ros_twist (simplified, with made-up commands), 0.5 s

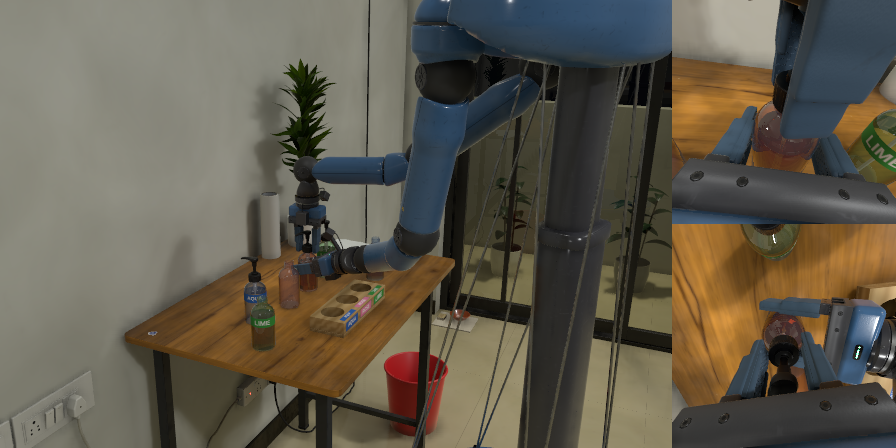R 601 62 878, 0 0 -100, -94 -35 0, 39. L 618 65 817, 95 14 -30, 14 -99 0, 60. Base. Camera -628 1340 1500, 63 -72 -30, -75 -66 1

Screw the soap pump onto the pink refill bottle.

right_twist: {linear: {x: -0.001, y: 0.001, z: 0.000}, angular: {x: 0.01, y: 0.00, z: 0.27}}
right_gripper: {position: 0.039}
left_twist: {linear: {x: 0.000, y: 0.000, z: 0.000}, angular: {x: 0.00, y: 0.00, z: 0.00}}
left_gripper: {position: 0.050}
cmd_vel: {linear: {x: 0.000, y: 0.000}, angular: {z: 0.000}}
